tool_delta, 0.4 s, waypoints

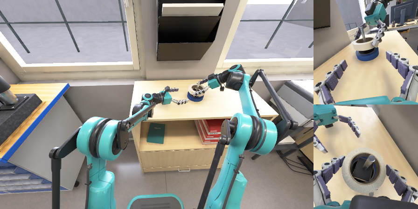R 266 493 672, -64 69 34, 44 -4 90, 116. L 175 504 627, 91 15 39, 39 0 -92, 114. Camera 966, 0 69 73, 100 0 0

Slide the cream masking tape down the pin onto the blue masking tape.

R522501470494497512500 L499500500
